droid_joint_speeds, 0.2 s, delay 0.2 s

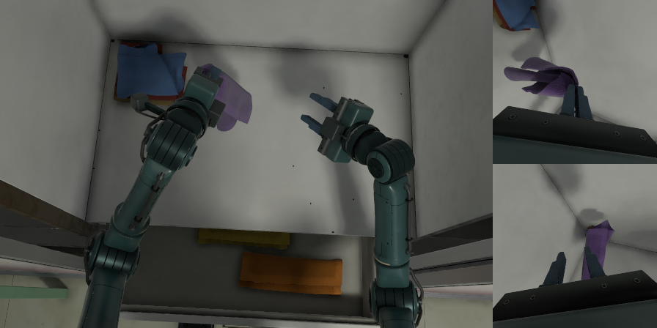R joints 35 10 -10 101 40 -79 118, 600 -109 1045, 64 55 -53, -75 30 -59, 36. L joints 50 6 -24 102 14 -88 94, 620 84 1131, 82 -21 -54, 45 -35 82, 4. Torso joints 426. Base. Camera 237 15 1916, 27 0 -96, 5 -100 1

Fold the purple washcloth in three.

[-0.27, -0.11, 0.25, -0.10, 0.45, 0.18, -0.12, 0.67, 0.09, 0.08, -0.28, 0.08, -0.19, -0.07, -0.23, 0.98, 0.001, 0.000, 0.000, 0.00]
